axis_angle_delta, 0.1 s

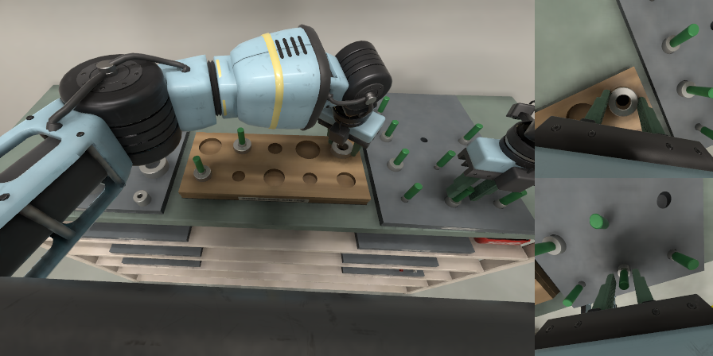R 426 -368 57, 1 0 -100, -14 -99 0, 30. L 550 -156 46, 24 -19 -95, -61 -79 0, 48. Base. Head 3 56. Camera 185 3 438, 56 3 -83, 4 -100 0

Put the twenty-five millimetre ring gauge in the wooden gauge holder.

right position: 0.0 0.0 -0.4; rotation: -0.05 -1.00 -0.07 0.1
left position: 0.0 0.0 -0.3; gripper: 3.9
base: 0.0 0.0 0.0
